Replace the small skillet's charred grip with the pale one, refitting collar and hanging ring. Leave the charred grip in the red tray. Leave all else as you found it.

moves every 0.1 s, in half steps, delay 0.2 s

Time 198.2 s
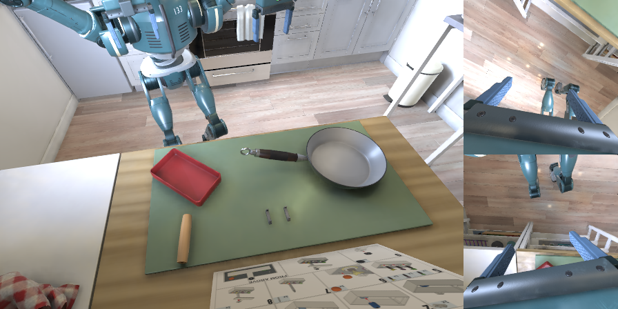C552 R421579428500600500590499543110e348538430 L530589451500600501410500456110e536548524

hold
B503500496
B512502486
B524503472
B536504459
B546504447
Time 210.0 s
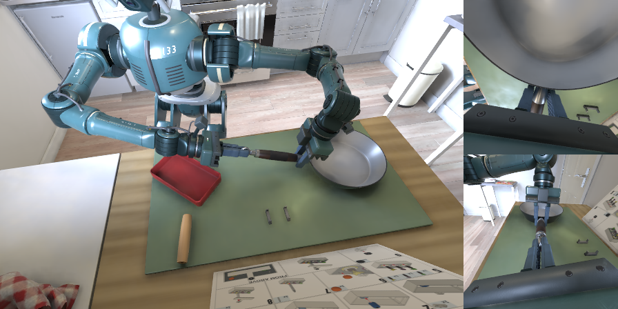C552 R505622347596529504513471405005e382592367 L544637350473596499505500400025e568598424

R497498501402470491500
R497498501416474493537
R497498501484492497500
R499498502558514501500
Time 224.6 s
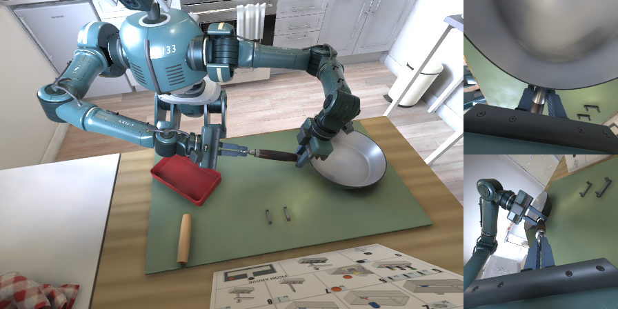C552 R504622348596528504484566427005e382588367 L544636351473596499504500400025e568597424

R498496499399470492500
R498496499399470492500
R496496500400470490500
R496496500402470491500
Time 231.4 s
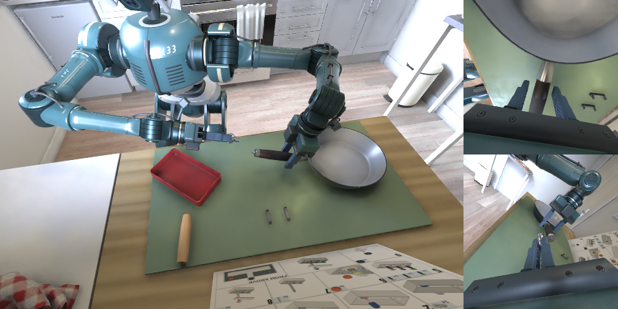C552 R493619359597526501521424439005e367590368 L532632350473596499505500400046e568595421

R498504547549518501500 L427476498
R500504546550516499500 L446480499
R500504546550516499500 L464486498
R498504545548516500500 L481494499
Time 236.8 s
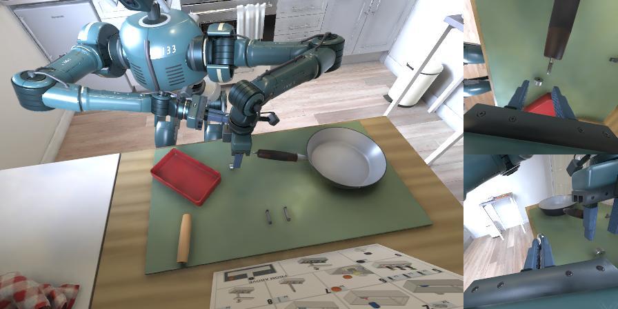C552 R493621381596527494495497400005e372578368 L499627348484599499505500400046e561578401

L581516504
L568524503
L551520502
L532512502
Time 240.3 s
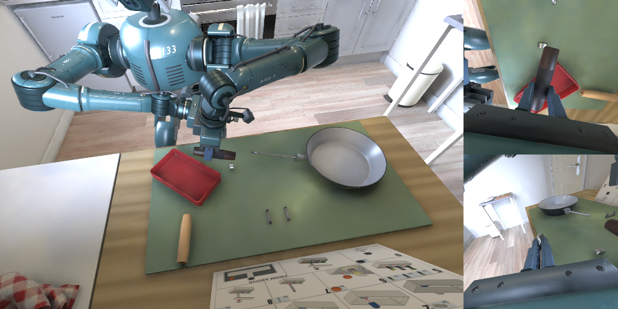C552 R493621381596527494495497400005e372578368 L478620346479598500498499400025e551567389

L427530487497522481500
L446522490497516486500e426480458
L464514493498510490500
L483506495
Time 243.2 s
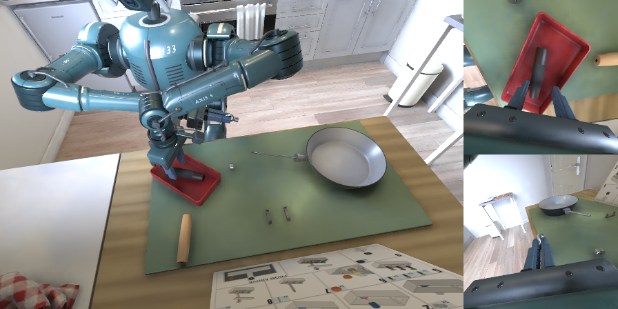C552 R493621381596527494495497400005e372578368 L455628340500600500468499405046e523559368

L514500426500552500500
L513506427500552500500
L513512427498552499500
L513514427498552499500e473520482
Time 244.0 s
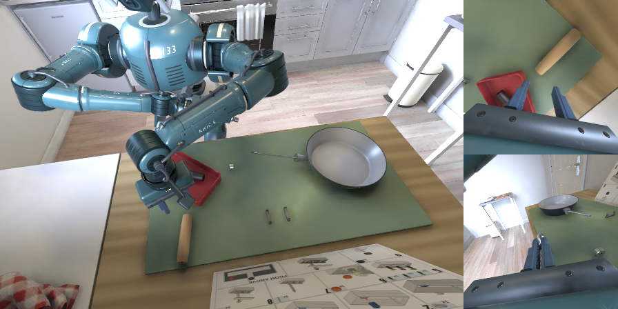C552 R493621381596527494495497400005e372578368 L461627309500600500413500451046e515568361

L513512434497548501500
L509510447497538501500
L507506462498526499500
L504502480498514499500
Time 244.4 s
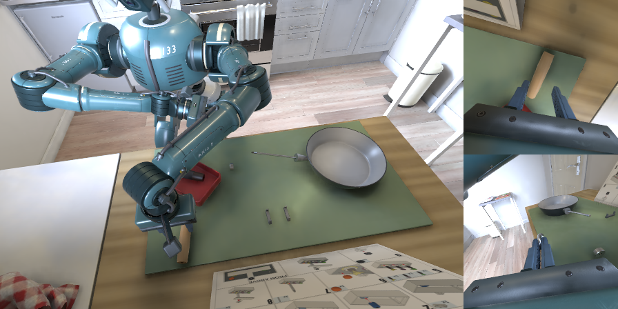C552 R493621381596527494495497400005e372578368 L463630296500600501402500482046e506574356

hold
hold
L500500500500500500500
hold
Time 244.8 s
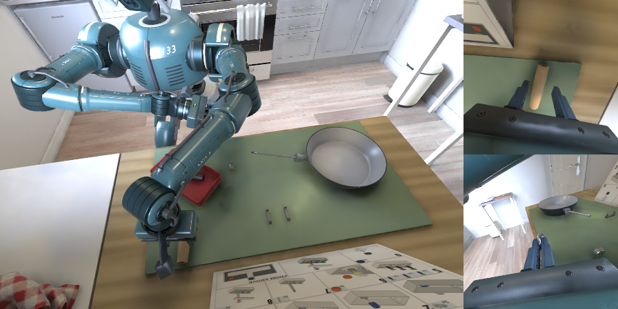C552 R493621381596527494495497400005e372578368 L465631289500600500400500499046e501577355

hold
L499518497
L500536494
L502542494
L502536496
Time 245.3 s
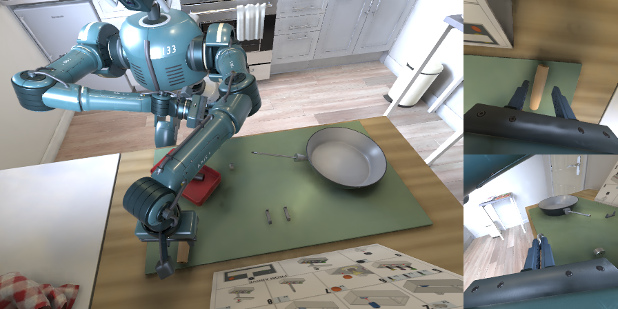C552 R493621381596527494495497400005e372578368 L465632289500600500400500499046e501577355

L501528498
L500518500
L500508500
L500502500
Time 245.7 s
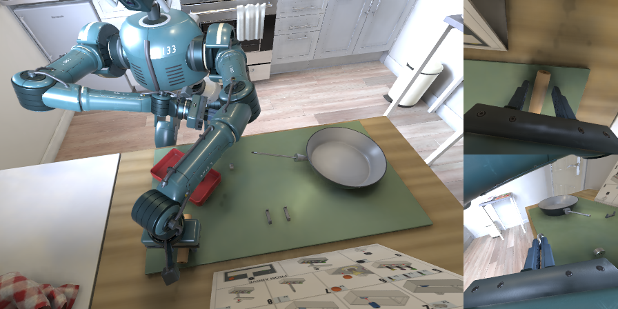C552 R493621381596527494495497400005e372578368 L465639288500600500400500499046e501581354

L500500500500500500460
L500500500500500500460
L500500500500500500460
L500500500500500500463
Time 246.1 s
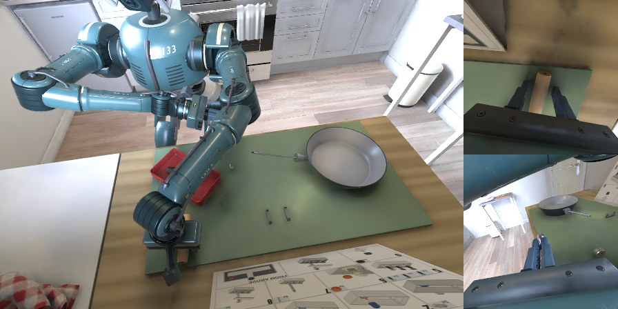C552 R493621381596527494495497400005e372578368 L465641288500600500400500499046e501582354

hold
hold
hold
hold
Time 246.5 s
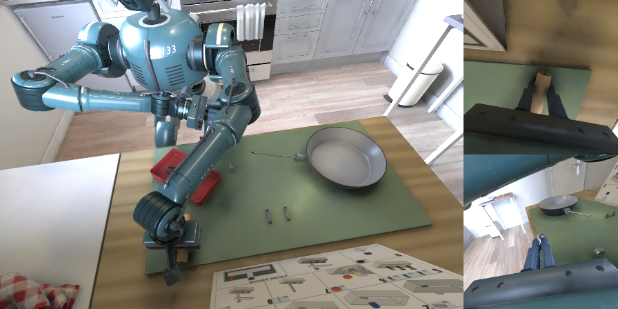C552 R493621381596527494495497400005e372578368 L465641288500600500400500499026e501582354

L500480500e496484500
L501460503500498500500
L503440508500494500500
L506436516502488501500
L517450533505476504500
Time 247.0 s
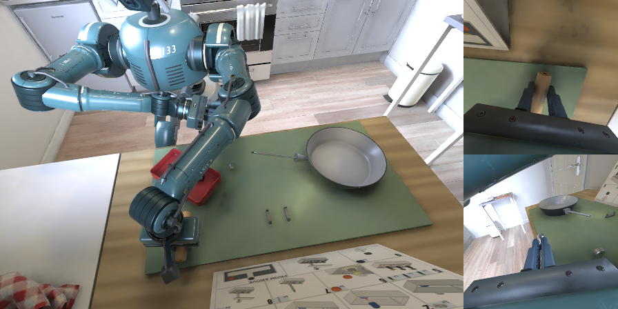C552 R493621381596527494495497400005e372578368 L465636289500600500400500497026e501579355

L524470551506462507500
L531484561506454507500e582476528
L529490564508452508500e577478533
L529492564508452508500
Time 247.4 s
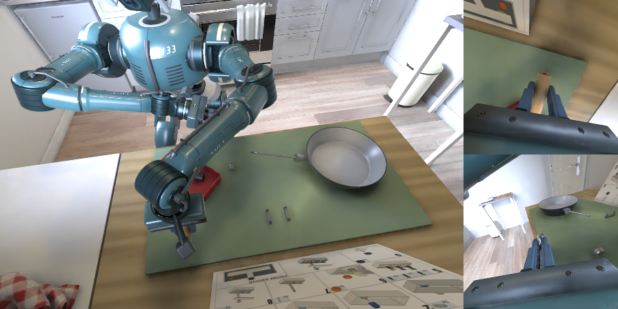C552 R493621381596527494495497400005e372578368 L469626297496600502403497476026e510573358

L530492563508452508500
L530492563508452508500
L530492563508452508500
L530492563508452508500
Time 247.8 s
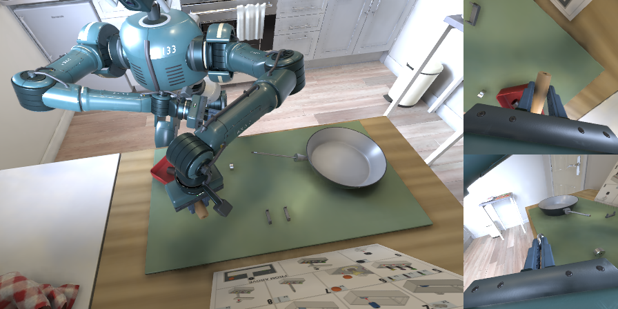C552 R493621381596527494495497400005e372578368 L475624311490599504418494443026e527570365

L528490562510450508500e558496548
L528490562508452506500
L528492562508452506500
L531492561508452508500
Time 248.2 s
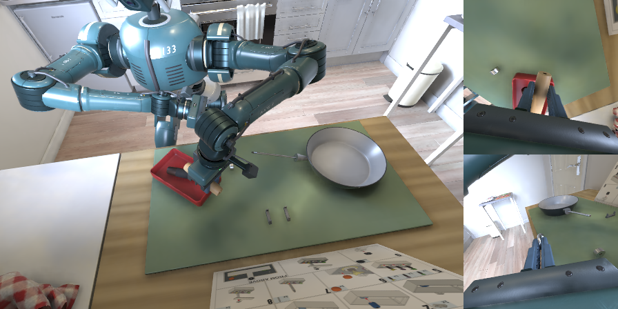C552 R493621381596527494495497400005e372578368 L482623324482598504445494417026e541570375

L531492561508452508500
L529492560508452508500
L530492558508454508500
L528494547507462505500
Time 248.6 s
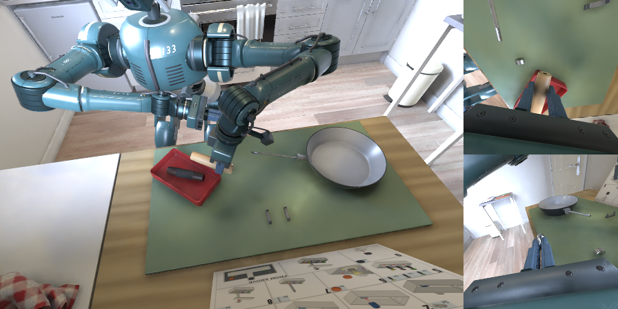C552 R493621381596527494495497400005e372578368 L487621336477597502473496404026e553572388

L527496535506472502500
L524500521504484502500
L523504512502492501500
L524506506
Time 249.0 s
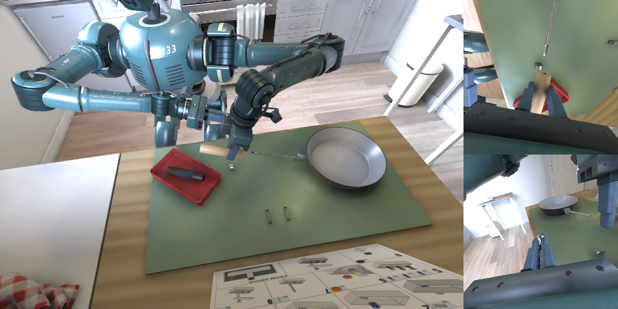C552 R493621381596527494495497400005e372578368 L494620347473596499503500400026e561578399

L522506500
L513504499
hold
hold
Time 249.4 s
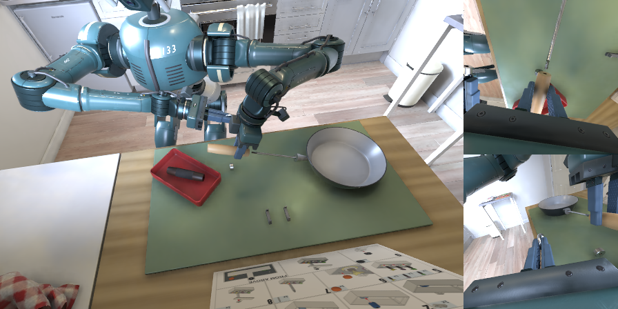C552 R493621381596527494495497400005e372578368 L498621348472596499506500400026e563581403

hold
L502498501
L504498502
L506498502
L508500501
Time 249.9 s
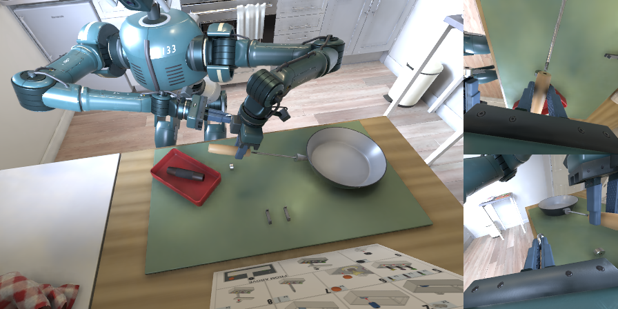C552 R493621381596527494495497400005e372578368 L499621348473596499505500400026e563581404

L508502501
L509504499
L511504500
L511502500
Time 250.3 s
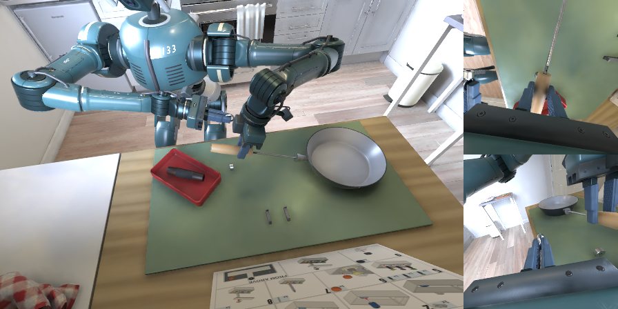C552 R493621381596527494495497400005e372578368 L501621348473596499505500400026e564582405

L511502500
L508502501
L508502501
L511502500
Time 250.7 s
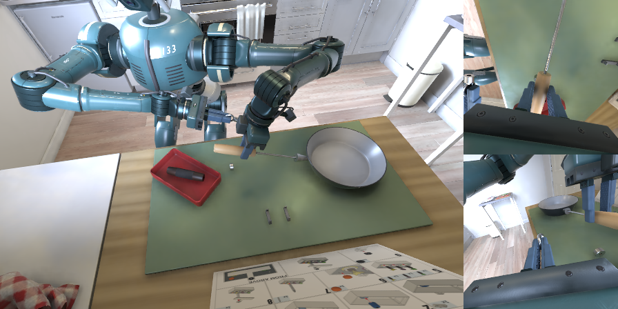C552 R493621381596527494495497400005e372578368 L503622348473596499505500400026e564583406

L511502500
L508502501
L506502500
hold
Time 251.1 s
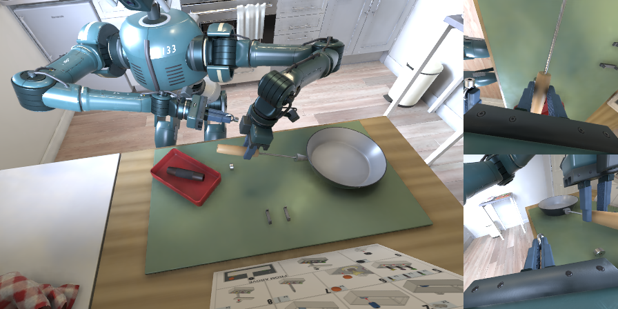C552 R493621381596527494495497400005e372578368 L505622348473596499506500400026e565584407

hold
hold
L519506501
L540512502
L553514503
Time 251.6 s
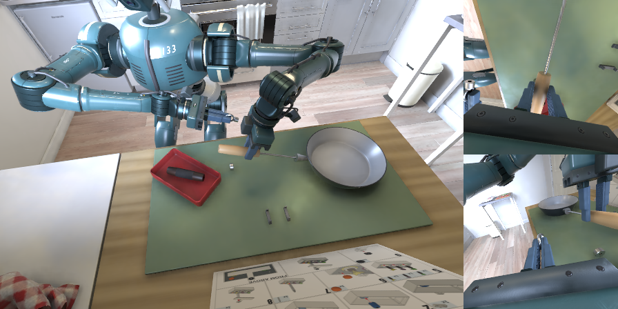C552 R493621381596527494495497400005e372578368 L506622348473596499505500400026e565585408

L557516504
L558516502
L558516502
L556516502
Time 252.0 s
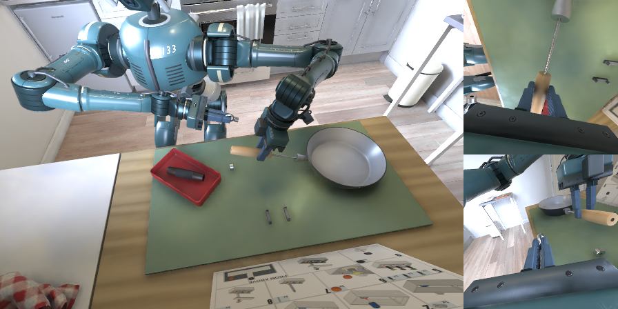C552 R493621381596527494495497400005e372578368 L516625349472596499506500400026e567589414

L551514502
L540510504
L528508501
L520506500
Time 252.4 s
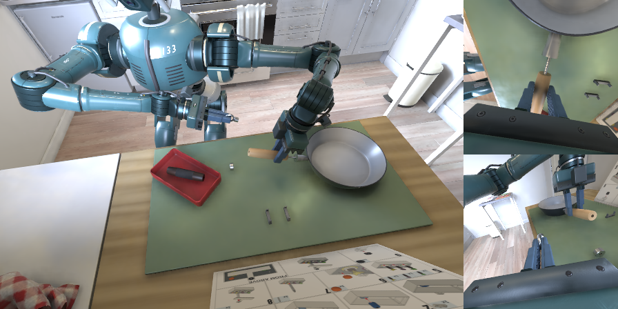C552 R493621381596527494495497400005e372578368 L528629350472596499505501400026e568593419

L515504500500500500518
L508502501
hold
hold
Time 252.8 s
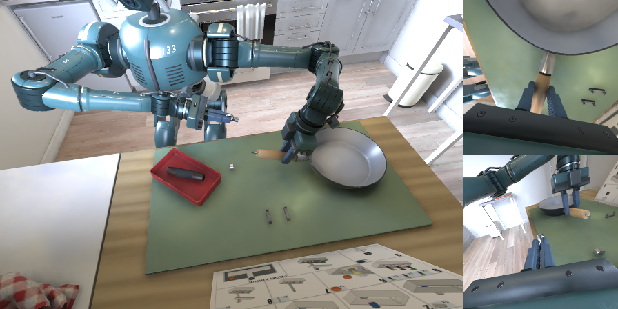C552 R493621381596527494495497400005e372578368 L533630350473596499505500400026e568594421

L500500500
hold
hold
L481494499
L458488497
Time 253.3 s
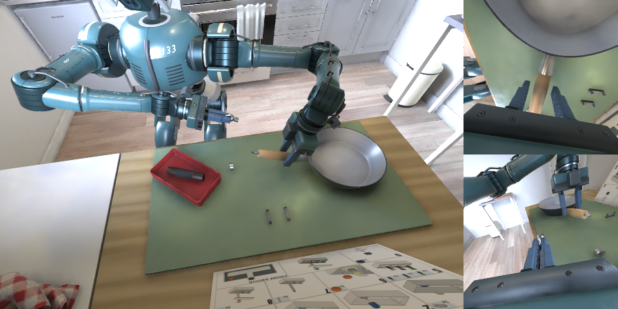C552 R493621381596527494495497400005e372578368 L533630350473596499505500400044e568594421

L434482496
L419478496
L408474496
L406476495501500498500e486460451
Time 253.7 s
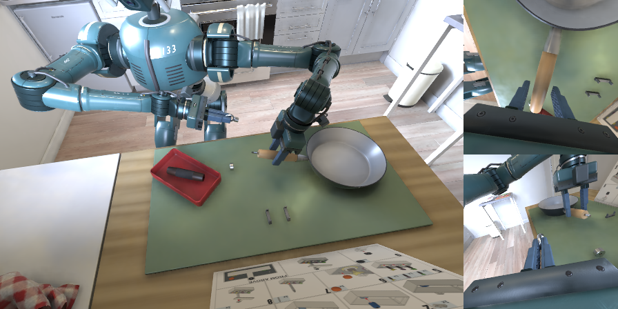C552 R493621381596527494495497400005e372578368 L523628349473596499505500400044e568592418

L411494495500500489500e480450444
L419516496500500480500
L438536498500500474500
L452546500501500472500
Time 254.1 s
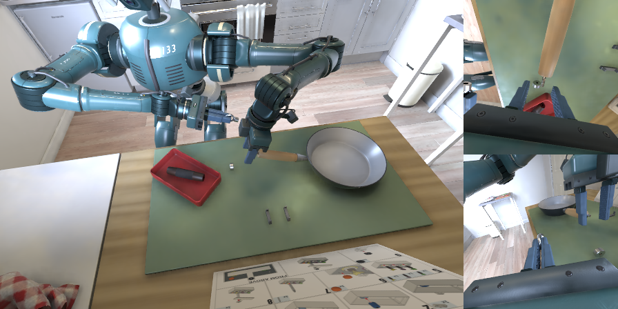C552 R493621381596527494495497400005e372578368 L505624348476597499505500400044e564583407

L468542499501500477500
L478530500501500483500
L489516500
L496504500499500497500
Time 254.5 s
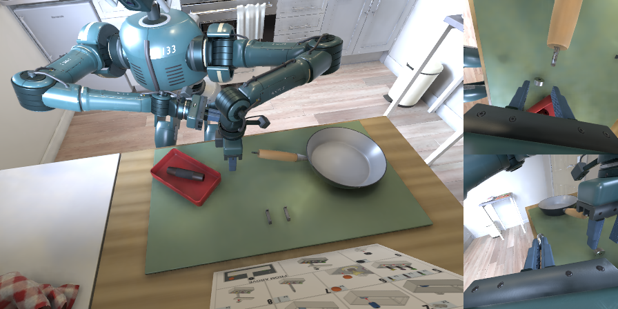C552 R493621381596527494495497400005e372578368 L494633348497600500505500400044e557575393

L500500500500500500500
hold
L500502500
L499512502
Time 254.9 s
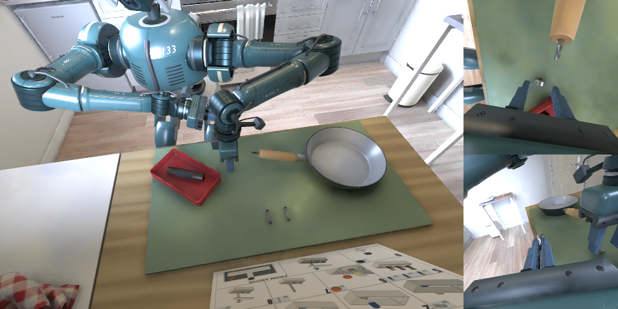C552 R493621381596527494495497400005e372578368 L493635348500600500505500400044e555574390

L500524506
L500526504
L499522502
L500518500
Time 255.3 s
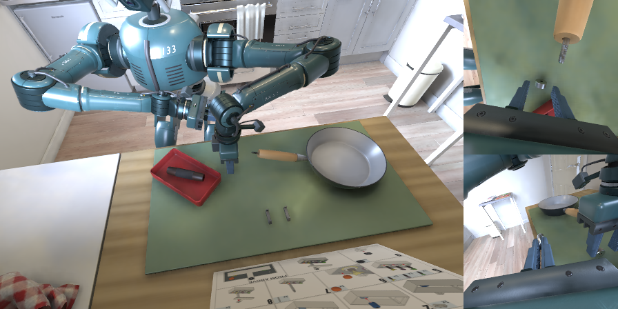C552 R493621381596527494495497400005e372578368 L493637349500600500505500400044e555575390

L500514500
L500508500
hold
hold
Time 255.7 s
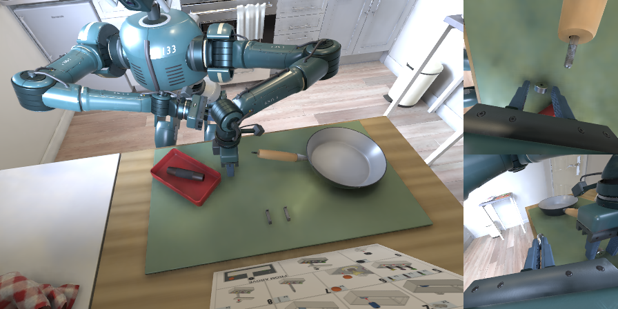C552 R493621381596527494495497400005e372578368 L493642349500600500505500400044e555577390

L500500500500500500460
L500500500500500500460
L500500500500500500460
hold
hold
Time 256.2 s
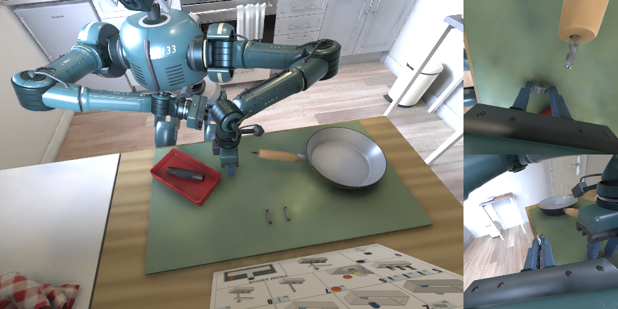C552 R493621381596527494495497400005e372578368 L493642349500600500505500400031e555577390

hold
hold
hold
L500482500
L502460501
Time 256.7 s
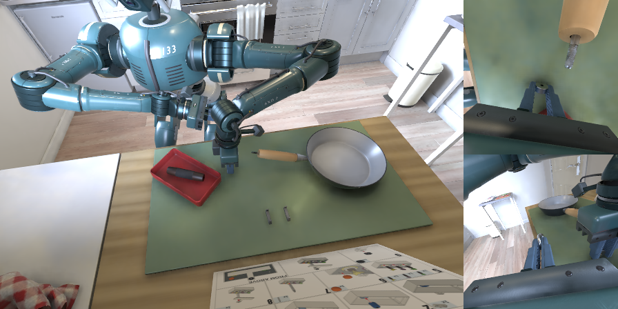C552 R493621381596527494495497400005e372578368 L493642349500600500505500400021e555577390

L504438500500500504500e505484515
L509426499499500513500e514488530
L518426499499500523500
L525438497498500530500
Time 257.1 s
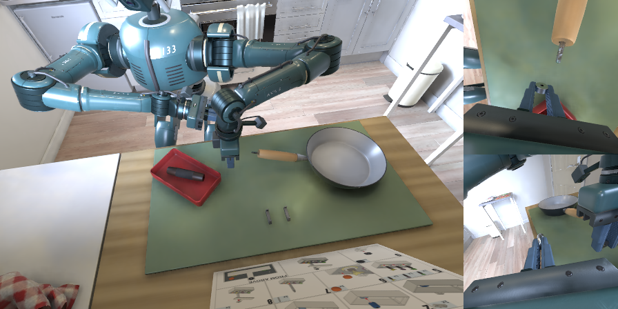C552 R493621381596527494495497400005e372578368 L493632349497600500505500400021e556575392

L528464496499500528500
L525488497500500522500
L524502499498500514500
L524506499500500506500
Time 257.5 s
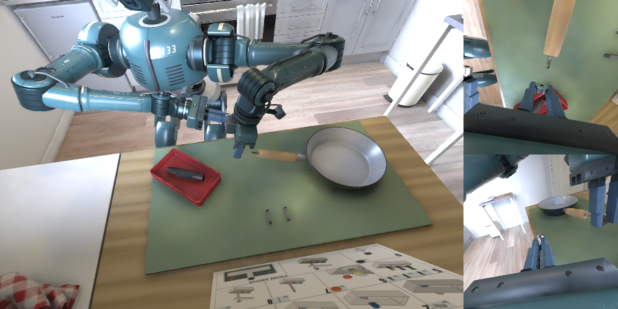C552 R493621381596527494495497400005e372578368 L499621348477597499505500400021e562579402

L522506500
L519506501
L513504501
hold
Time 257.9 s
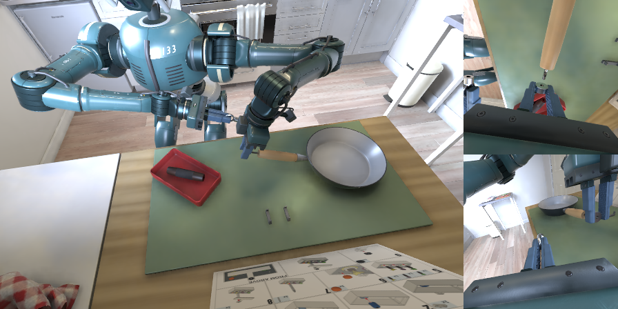C552 R493621381596527494495497400005e372578368 L503622348473596499505500400021e564583407

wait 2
L502500501
L503500499
L504500500
L508500501
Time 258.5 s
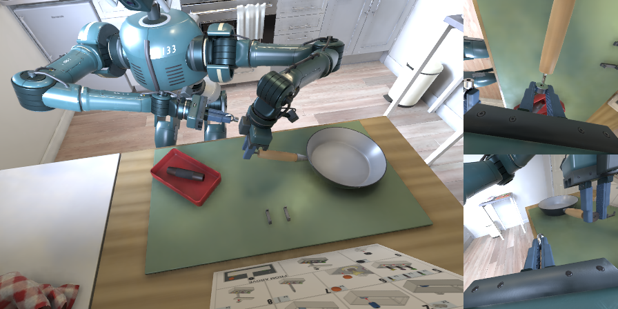C552 R493621381596527494495497400005e372578368 L505623349473596499505500400021e565584408

L511502500
L509502499
L509502499
L510502502
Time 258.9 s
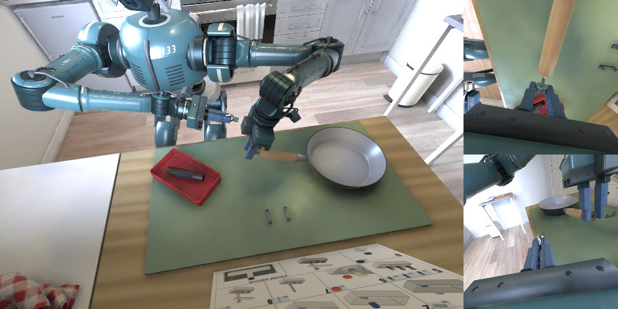C552 R493621381596527494495497400005e372578368 L506623348473596499505500400021e565585408

L510502502
L509504499
L509504499
L508502501
